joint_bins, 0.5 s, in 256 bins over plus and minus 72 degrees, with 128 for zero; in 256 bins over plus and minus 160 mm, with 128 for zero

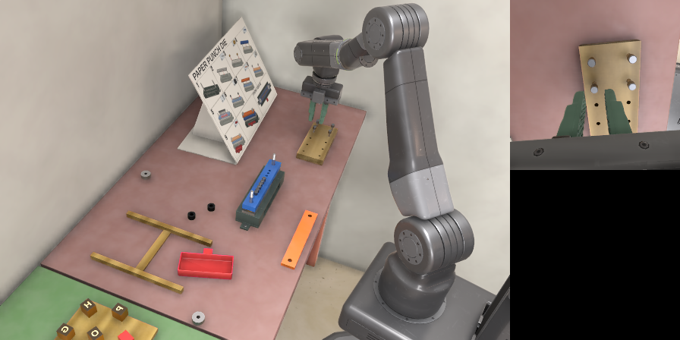R joints 31 46 69 0 65 -135, 522 -356 73, 0 1 -100, -97 -23 0, 22. Torso joints 383. Base. Camera 18 801 908, 40 -65 -65, -82 -57 7

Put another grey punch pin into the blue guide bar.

129 129 127 128 128 127 51 128 128 128 128
